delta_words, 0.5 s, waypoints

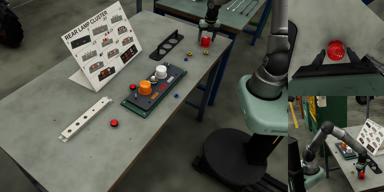R 382 774 1212, 0 100 0, 100 0 1, 72. Base. Camera 810, 0 73 69, 100 -1 0

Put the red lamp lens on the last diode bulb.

R up 1 close 29 B500500500
